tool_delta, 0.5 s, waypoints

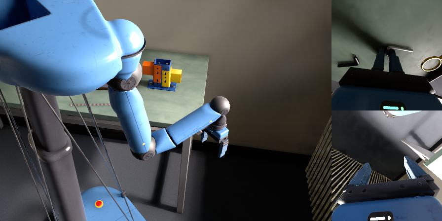R 226 1135 994, 0 100 0, -62 0 79, 94. L -593 1224 1556, 0 100 0, 96 0 28, 18. Base. Camera 1237, 2 69 73, 100 -3 0

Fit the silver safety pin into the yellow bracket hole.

R500500500 L499501486500500500482 B500500500
